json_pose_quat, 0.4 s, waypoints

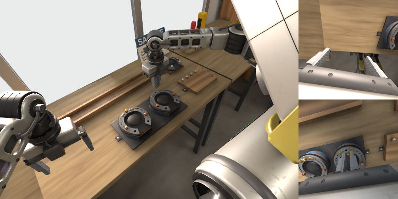R 526 -73 102, 0 0 -100, 12 -99 0, 11. L 361 344 167, 0 0 -100, -3 -100 0, 110. Base. Camera 62 246 582, 60 -35 -72, -56 -83 -6
{"right": {"position": [0.526, -0.073, 0.102], "rotation": [0.001, -0.998, -0.058, -0.002], "gripper": 0.011}, "left": {"position": [0.361, 0.344, 0.167], "rotation": [0.000, -1.000, 0.016, 0.002], "gripper": 0.110}, "base": [0.000, 0.000, 0.000]}

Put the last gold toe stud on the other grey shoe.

{"right": {"position": [0.526, -0.065, 0.102], "rotation": [0.000, -0.998, -0.061, 0.000], "gripper": 0.000}, "left": {"position": [0.361, 0.343, 0.167]}}
